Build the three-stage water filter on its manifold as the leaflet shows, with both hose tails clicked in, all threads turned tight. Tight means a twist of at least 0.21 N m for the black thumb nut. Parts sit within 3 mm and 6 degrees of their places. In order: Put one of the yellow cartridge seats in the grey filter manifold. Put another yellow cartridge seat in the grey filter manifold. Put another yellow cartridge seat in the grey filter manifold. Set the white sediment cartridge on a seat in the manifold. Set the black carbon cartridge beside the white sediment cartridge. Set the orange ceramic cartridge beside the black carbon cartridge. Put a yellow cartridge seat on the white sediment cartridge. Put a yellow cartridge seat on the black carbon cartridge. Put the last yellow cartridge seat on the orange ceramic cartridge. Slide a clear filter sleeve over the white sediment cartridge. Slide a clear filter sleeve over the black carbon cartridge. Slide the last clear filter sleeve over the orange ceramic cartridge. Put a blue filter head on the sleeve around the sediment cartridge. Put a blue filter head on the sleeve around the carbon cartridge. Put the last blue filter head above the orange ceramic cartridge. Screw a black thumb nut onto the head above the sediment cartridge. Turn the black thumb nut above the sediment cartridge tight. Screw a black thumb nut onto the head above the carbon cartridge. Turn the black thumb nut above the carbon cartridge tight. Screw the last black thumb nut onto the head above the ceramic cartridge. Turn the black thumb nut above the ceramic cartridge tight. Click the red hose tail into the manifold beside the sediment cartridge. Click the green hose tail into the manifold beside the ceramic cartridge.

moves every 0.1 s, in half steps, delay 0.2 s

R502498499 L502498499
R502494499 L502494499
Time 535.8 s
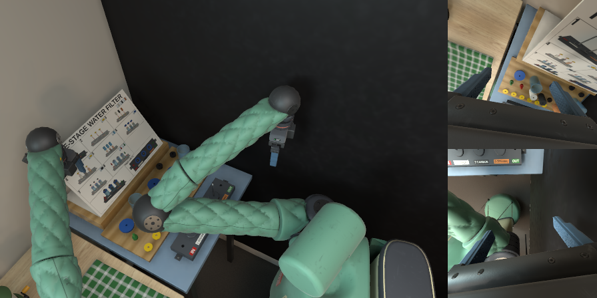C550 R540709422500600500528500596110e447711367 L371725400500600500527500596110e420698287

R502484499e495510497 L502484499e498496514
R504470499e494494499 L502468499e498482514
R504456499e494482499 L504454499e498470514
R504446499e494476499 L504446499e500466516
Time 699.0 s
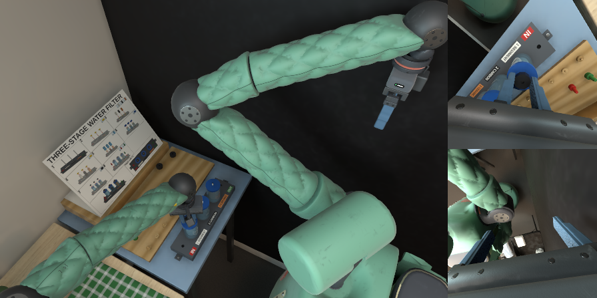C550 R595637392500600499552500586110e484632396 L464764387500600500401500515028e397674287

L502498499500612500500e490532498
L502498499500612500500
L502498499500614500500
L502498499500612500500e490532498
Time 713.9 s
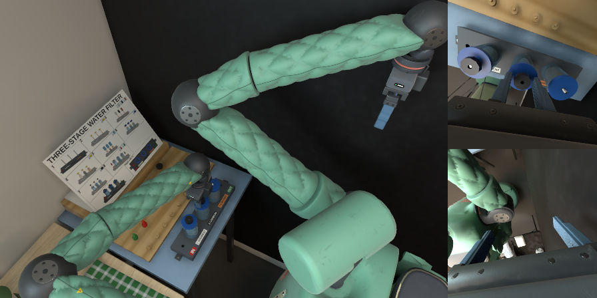C550 R595637392500600499552501586110e484632396 L475764407500600500521500598039e402681308

L500498498502388500500
L500496498502392500500
L501496496500390500500e508478502
L501496496500388500500
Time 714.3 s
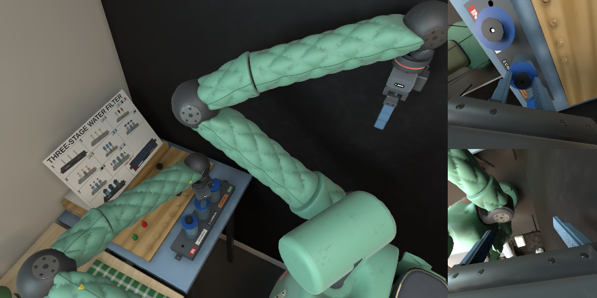C550 R595637392500600499552501586110e484633396 L475764407500600500446500584039e404676309

L500496498500388500500e511474505
L502498499500390500500
L500496498500390500500e512472503
L501498496502388500500
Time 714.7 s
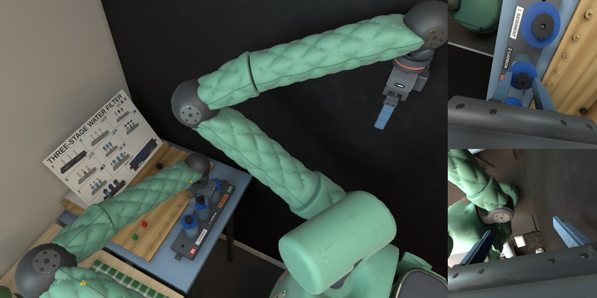C550 R595637392500600499552501586110e484632396 L475763407500600500402500522039e406669309

L501496496502390500500
L503498497500390500500e517468506
L500496498500388500500
L500496498500386500500
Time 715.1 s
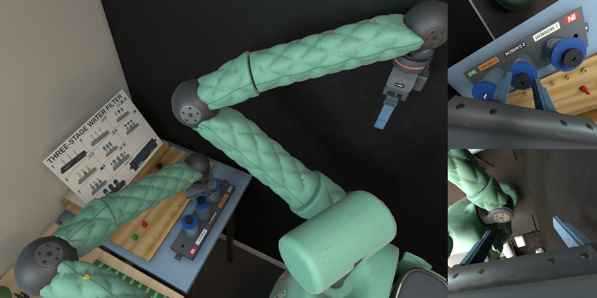C550 R595637392500600499552501586110e484632396 L475763407500600500416500446039e410661310

L500498498500390500500
L500498498500390500500e526462511
L501498496500390500500
L501494496500412500500
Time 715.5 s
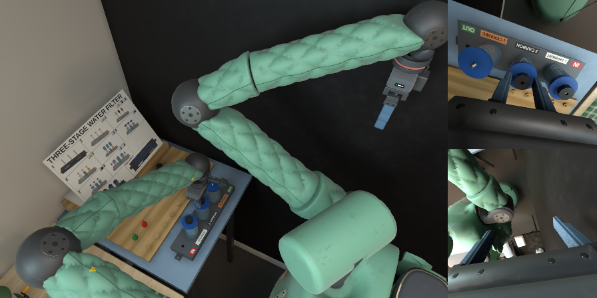C550 R595637392500600499552501586110e484632396 L475764407500600500478500402039e415652311

L503496497500452500500
hold
hold
hold
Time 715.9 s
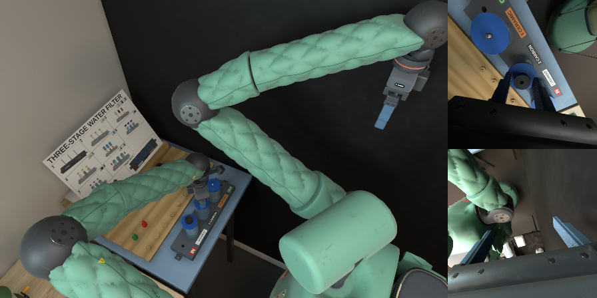C550 R595637392500600499552501586110e483632396 L475763407500600500529500404039e419647312

hold
L500496498500500500484
hold
hold
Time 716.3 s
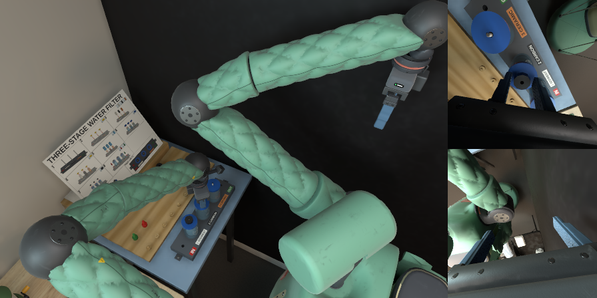C550 R595637392500600499552501586110e483632396 L475763407500600500528500404039e419647312

hold
L501498496500508500500
L501498496502544500493
L501498496502584500504
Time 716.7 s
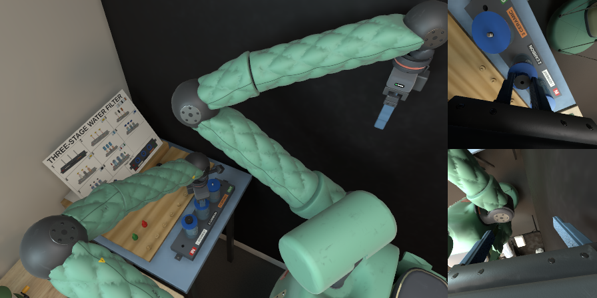C550 R595637392500600499552501586110e483632396 L475763407500600499527499404029e419647312

L501498496500604500500
L501498496500608500500e468554496
L500498498500608500500
L500498498500610500500
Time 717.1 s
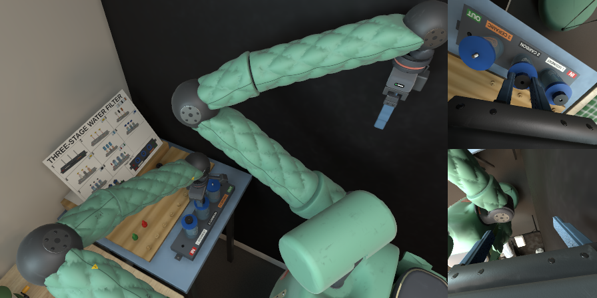C550 R595637392500600499552501586110e483632396 L475763407500600500463500407029e413655311

L502498499500610498500e473552493
L502498499500608498500
L502498499500612500500
L502498499502612500500
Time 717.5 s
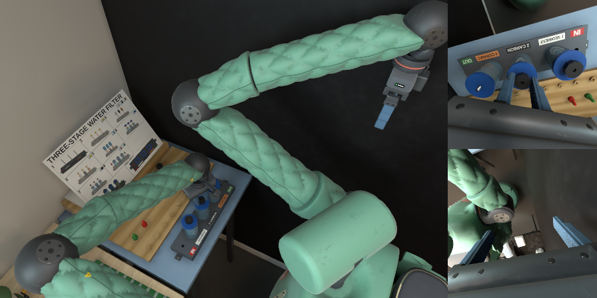C550 R595637392500600499552501586110e484632396 L475763407500600500409500459029e409664310

L502498499500610498500e481544495
L502498499500610498500
L502498499500610500500
L502498499500610498500e483542496
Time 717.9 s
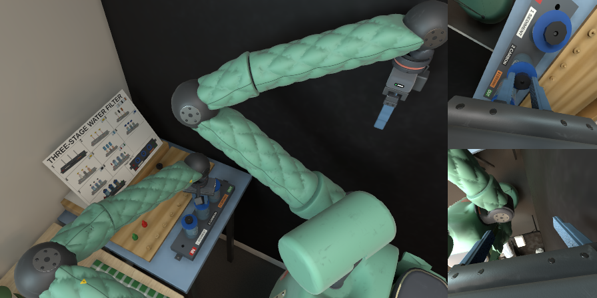C550 R595637392500600499552501586110e484632396 L475763407500600500407500536029e406671309

L502498499500608498500
L503498497500608498500
L503498497500610500500e486540497
L503498497500612500500
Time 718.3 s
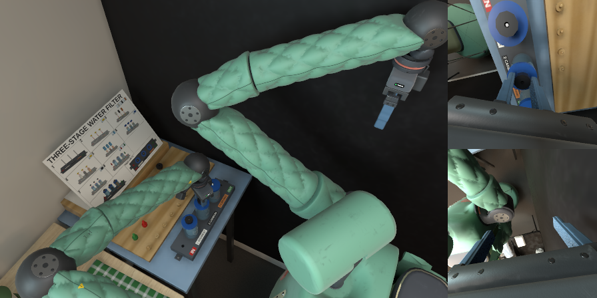C550 R595637392500600499552501586110e484632396 L475763407500600500457500590028e403678309

L503498497500610500500e492532500
L503498497500610498500
L503498497500610498500
L503498497500610500500e494530500
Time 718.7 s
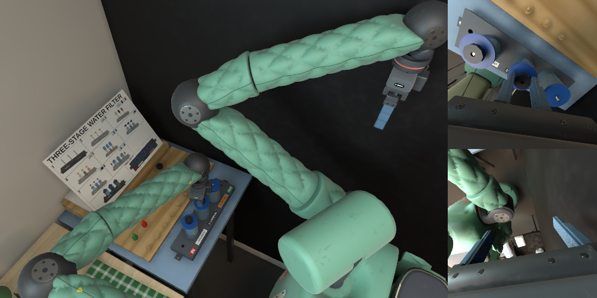C550 R595637392500600499552501586110e484632396 L475764407500600500533500594028e401683308

L503498497500612500500
L503498497500612500500
L503498497500610500500e494530500
L503498497500610500500
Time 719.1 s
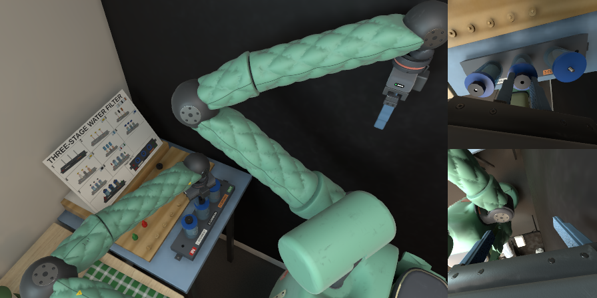C550 R595637392500600499552501586110e484632396 L475764407500600500590500543028e400688308

L503498497500610500500
L503498497498604500500
L503498497500566500500e498514500
L503498497500528500500
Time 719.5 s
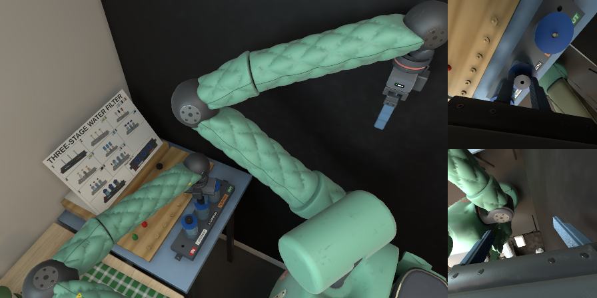C550 R595637392500600499552501586110e484632396 L475764407500600500595500470028e399692308

hold
hold
L501498496500500500510
hold
hold
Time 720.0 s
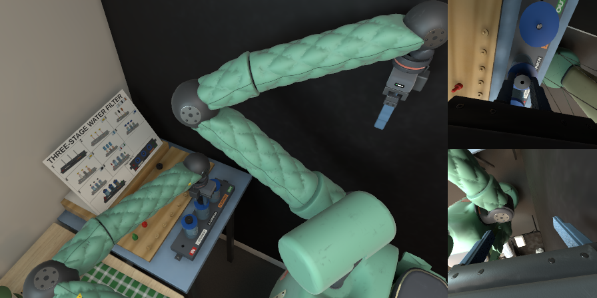C550 R595637392500600499552501586110e484632396 L475764407500600500591500458028e399692308

hold
L500498498500492500500
L502496499500456500500
L502496499500416500500
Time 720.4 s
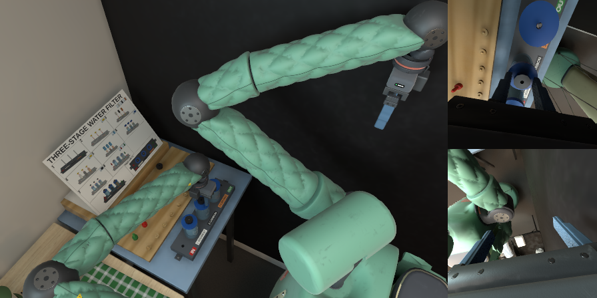C550 R595637392500600499552501586110e484632396 L475764407500600500591500460038e399692308

L502496499500394500500e502488500
L500498498500388500500
L501496496500386500500
L501498496500388500500e502486499
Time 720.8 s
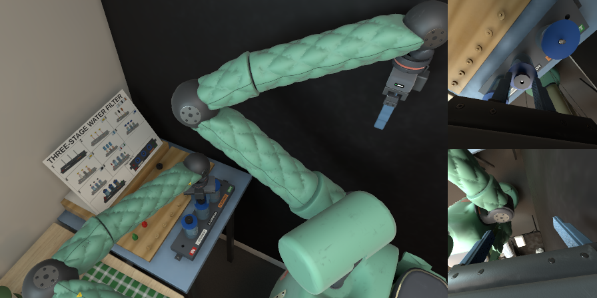C550 R595637392500600499552501586110e484632396 L475763407500600500597500524038e400689308

L500498498500390500500
L500496498500388500500
L501498496500388500500e504484499
L501498496500388500500
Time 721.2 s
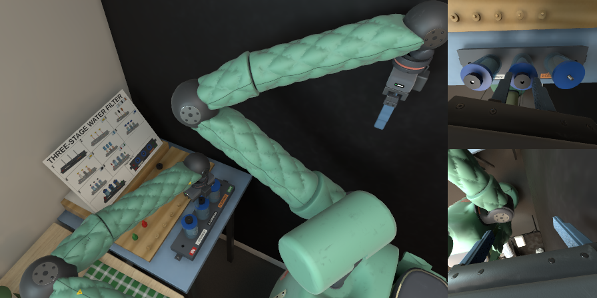C550 R595637392500600499552501586110e484632396 L475764407500600500552500586038e401685308

L502496499500388500500
L502496499502388500500e506480501
L500498498502390500500
L500496498500388500500
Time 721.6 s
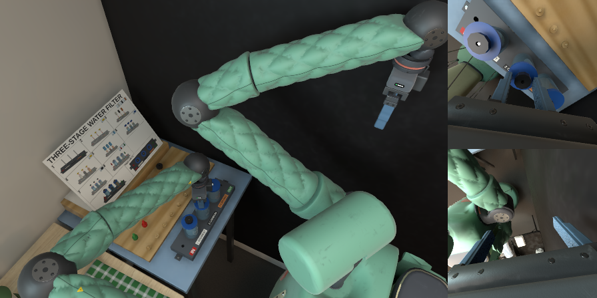C550 R595637392500600499552501586110e484632396 L475764407500600500475500597038e403680309

L500496498500388500500e508478502
L500498498500388500500
L501498496500388500500e510470501
L503498497500390500500
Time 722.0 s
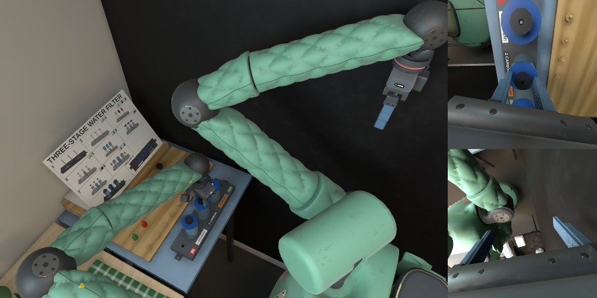C550 R595637392500600499552501586110e484632396 L475764407500600500414500551038e405673309

L502496499500390500500
L502496499500388500500
L500496498500388500500e515468504
L501496496500388500500
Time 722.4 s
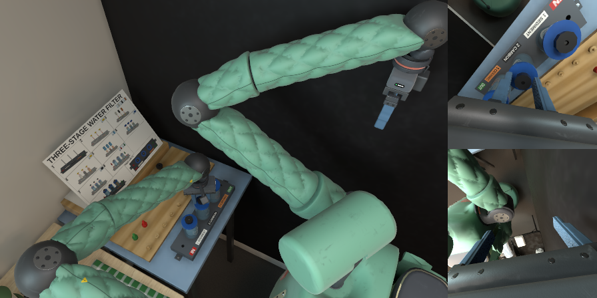C550 R595637392500600499552501586110e484632396 L475764407500600500403500476038e407667310

L501496496500388502500
L501498496500390500500
L500498498500388500500e521464507
L500498498500388500500
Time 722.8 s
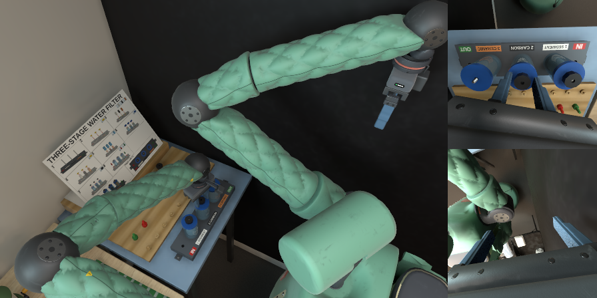C550 R595637392500600499552501586110e484632396 L475764407500600500449500414038e412658310

L500496498500388502500
L500496498500396500500
L501496496500432500500
L501496496
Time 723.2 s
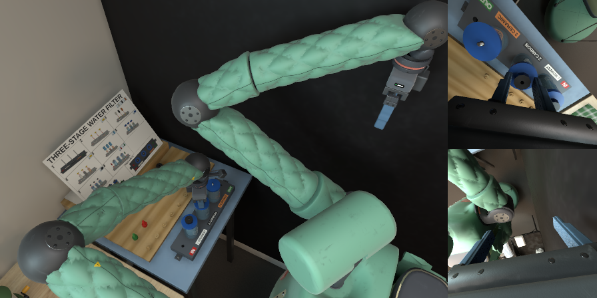C550 R595637392500600499552501586110e484632396 L475764407500600500523500403038e418649312

hold
L500498498
hold
hold
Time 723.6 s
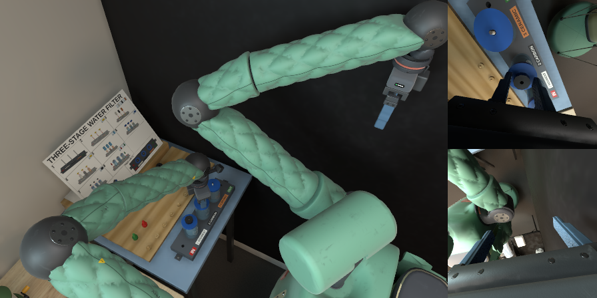C550 R595637392500600499552501586110e483633396 L475764407500600500535500406038e419647312

L501496496500500500485
hold
hold
L500498498
hold
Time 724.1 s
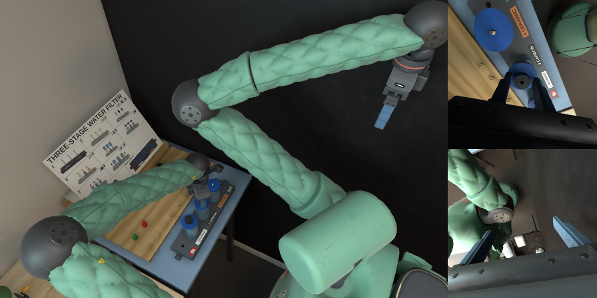C550 R595637392500600499552501586110e484632396 L475764407500600499535500406029e419647312

hold
L501498496502524500493
L501498496502566500504
L501498496500596500500
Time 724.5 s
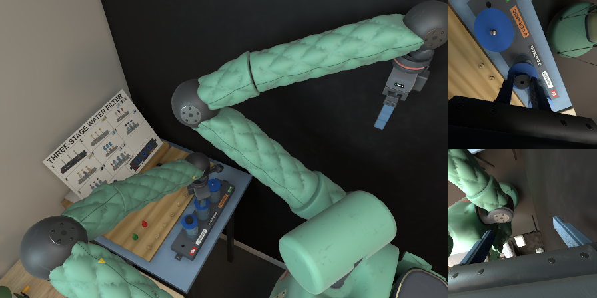C550 R595637392500600499552501586110e484632396 L475764407500600500529500404028e418648312

L501498496500610500500e466556495
L503498497500612498500
L503498497500614498500
L503498497500612500500e472552495
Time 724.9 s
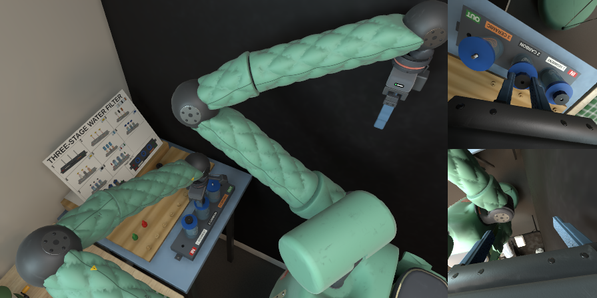C550 R595637392500600499552501586110e484632396 L475764407500600500459500409028e412657311

L503498497500610500500
L503498497500610500500
L502498499500612498500e478550496
L500498498500610498504
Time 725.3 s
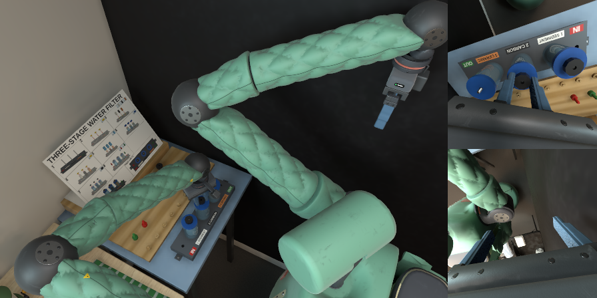C550 R595637392500600499552501586110e484632396 L475764407500600500406499465028e408666310

L502498499500612498500
L502498499500612498500e483544496
L502498499500612498500
L502498499500612498500
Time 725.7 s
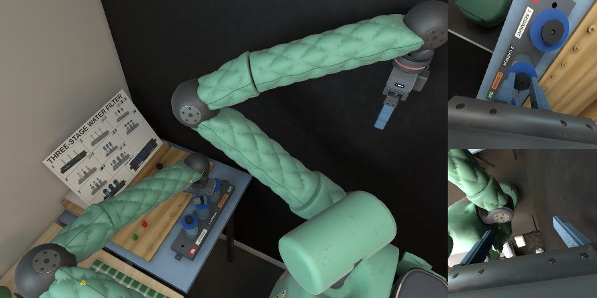C550 R595637392500600499552501586110e484632396 L475764407500600500409500541027e405673309

L502498499500612498500e486542498
L504498499500612498500
L505498497500612498500
L505498497500610498500e488538497
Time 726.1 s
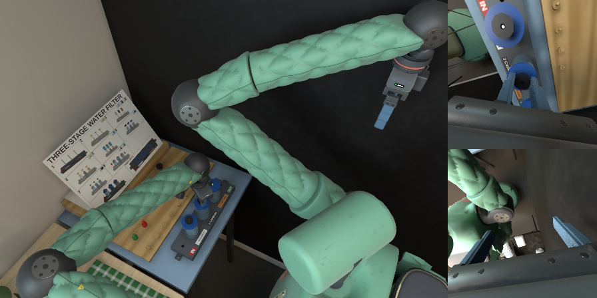C550 R595637392500600499552501586110e484632396 L474764407499600500465500594027e403679309

L505498497499610498500
L505498497498610500500
L505498497498610500500e492534500
L503498497498614500500
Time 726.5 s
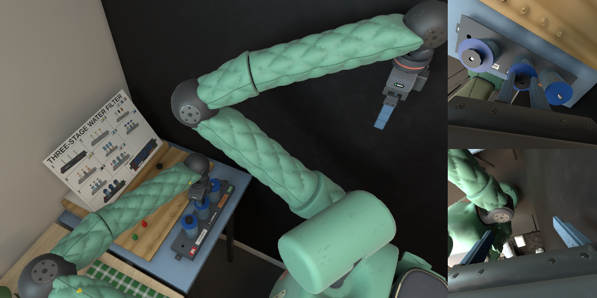C550 R595637392500600499552501586110e484632396 L474764407500600500540500592027e401684308

L503498495498612500500e492530498
L503498495498612500500
L503498495498612500500e496526501
L503498495498614500500
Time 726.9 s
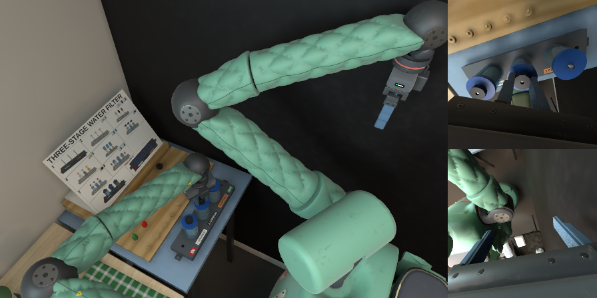C550 R595637392500600499552501586110e484632396 L475764407500600500593500536027e400689308

L503498495498612500500e496524501
L501498494500588500500
L501498494500546500500
hold
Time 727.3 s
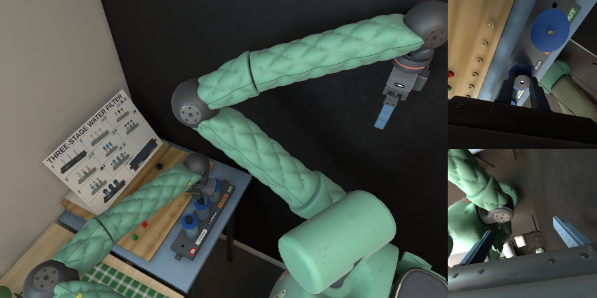C550 R595637392500600499552501586110e484632396 L475764407500600500593500464027e399692308

hold
L501498496500500500500
hold
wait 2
L500498498500500500500
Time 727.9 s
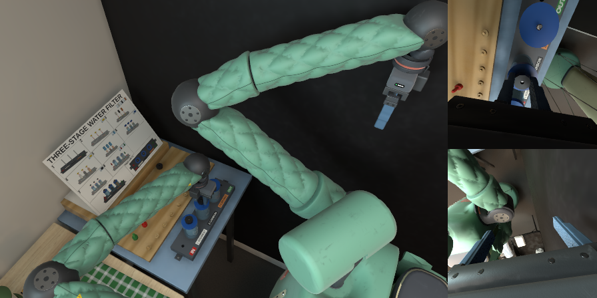C550 R595637392500600499552501586110e484632396 L475764407500600501591500458027e399693308

hold
hold
hold
L500498498500500500511
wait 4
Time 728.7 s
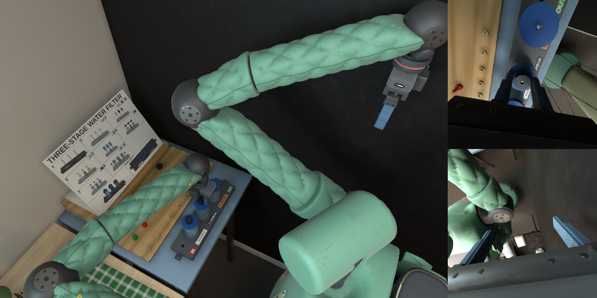C550 R595637392500600499552501586110e483632396 L475764407500600501591500458038e399693308

L503496495498472500500
L503496495498430500500
L501498496500398500500e502492500
L501498496500390500500
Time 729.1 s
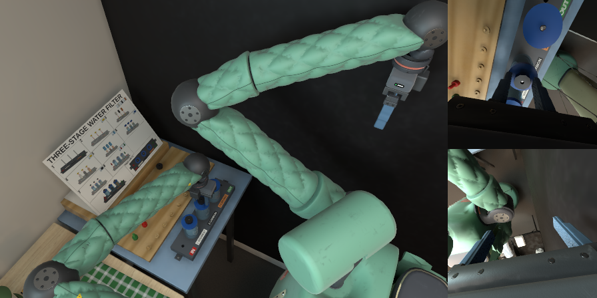C550 R595637392500600499552501586110e484632396 L475764407500600500598500478038e399692308

L501496496500388500500e502484499
L502496499500388500500
L502496499500386500500
L500498498500388500500e502488499
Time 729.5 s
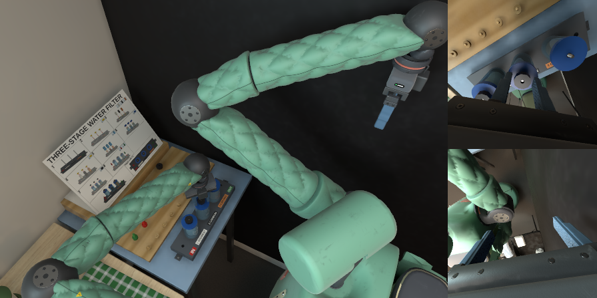C550 R595637392500600499552501586110e483632396 L475764407500600500585500553038e400688308

L500498498500390500500
L500496498500388500500
L501498496500388500500e504480499
L501498496500388500500
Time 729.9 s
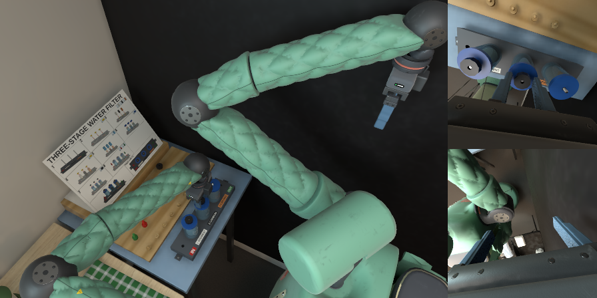C550 R595637392500600499552501586110e484632396 L475764407500600499522500597038e401684308

L502496499500388500500
L500498498500388500500
L500496498502388500500e506478500
L501496496500390500500
